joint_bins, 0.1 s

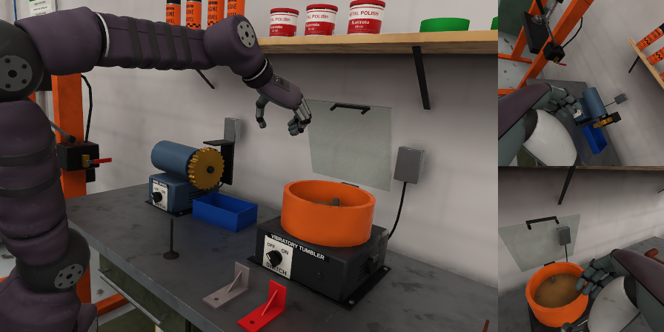R joints 39 -33 1 108 -31 42 70, 296 -609 454, 60 -5 -80, -3 -100 4, 51, tips 15 9 139, 21 75 140, 4 75 140, -12 77 136, -27 79 121. L joints -58 -27 2 111 -34 53 121, 372 26 603, 27 -92 -29, -87 -36 34, 114, tips 15 24 137, 21 -109 141, 4 -109 141, -13 -110 136, -28 -111 118. Torso joints 525. Camera -522 -483 547, 97 -8 -24, -6 -100 7

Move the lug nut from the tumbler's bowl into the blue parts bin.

139 141 138 123 111 130 144 116 128 128 128 128 128 128 128 128 128 128 128 128 128 128 128 128 128 128 128 128 128 128 255 128 128 128 128 128 128 128 128 128 128 128 128 128 128 128 128
